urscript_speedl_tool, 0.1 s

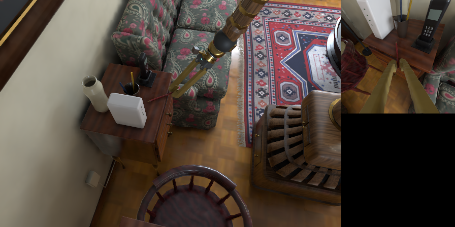R 1 894 615, -65 71 -28, -40 0 92, 14. Camera 1647, -2 88 48, 100 2 0

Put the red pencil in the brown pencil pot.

speedl(in_tool([0.000, 0.000, 0.000, 0.00, 0.00, 0.00]), a=5)
rq_move(255)
